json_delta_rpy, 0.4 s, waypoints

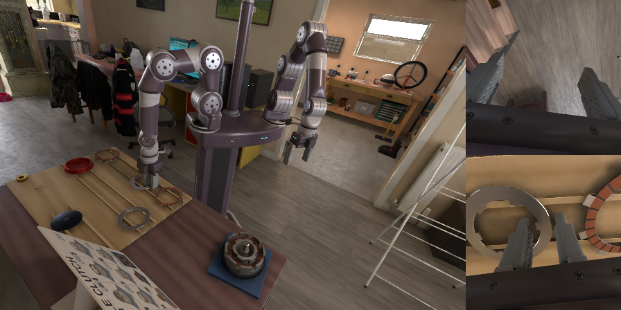R 66 -417 30, 2 0 -100, 81 58 2, 30. L 332 108 239, 0 0 -100, 0 100 0, 94. Base. Camera 841 -518 665, -73 46 -51, 45 88 15

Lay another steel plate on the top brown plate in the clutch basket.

{"right": {"position": {"x": 0.4, "y": -0.7, "z": -1.2}, "grip": 0.00}, "left": {"position": {"x": -0.1, "y": 0.2, "z": 0.0}, "rotation": {"roll": 0.0, "pitch": 0.1, "yaw": 0.0}}}
